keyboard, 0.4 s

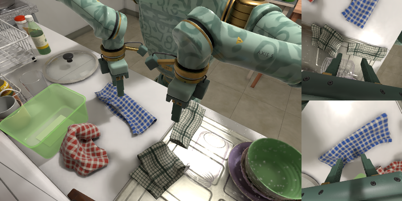R -100 424 434, -1 100 -6, 41 -5 -91, 48. L 87 368 297, 0 100 0, 51 1 86, 50. Base. Camera 810, 2 75 66, 100 -2 0

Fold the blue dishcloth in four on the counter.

R> d18 r5 s9 i4 q19
